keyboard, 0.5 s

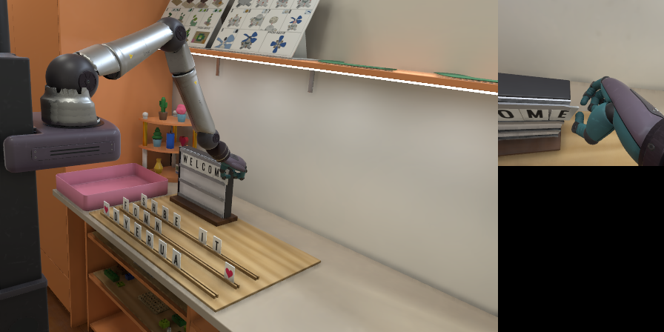R -21 498 1512, -6 93 35, 93 -7 35, 6, tips 18 32 106, 18 62 108, 6 43 74, -10 40 66, -21 39 59. Base. Camera 696, 2 28 96, 100 -8 0

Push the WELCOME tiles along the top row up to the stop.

> a14 w12
